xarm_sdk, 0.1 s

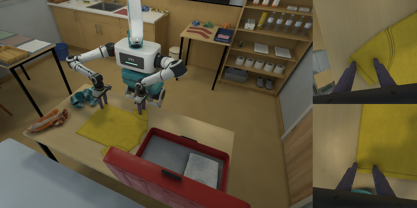R 374 -149 14, 0 0 -100, 100 -1 0, 44. L 300 155 14, 0 0 -100, 100 0 0, 50. Base. Camera 1124 604 968, -68 -27 -69, -40 92 3
right.set_servo_cartesian([373.5, -148.6, 14.4, 179.8, 0.0, 89.7])
right.set_gripper_position(294)
left.set_servo_cartesian([300.2, 154.9, 14.4, -179.9, -0.1, 89.9])
left.set_gripper_position(333)
base.move(0.0, 0.0, 0.0)

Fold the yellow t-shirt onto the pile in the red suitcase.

right.set_servo_cartesian([373.6, -148.6, 11.4, 180.0, 0.0, 89.7])
left.set_servo_cartesian([300.3, 154.9, 11.3, -179.8, -0.2, 89.9])
left.set_gripper_position(334)
base.move(0.0, 0.1, 0.0)
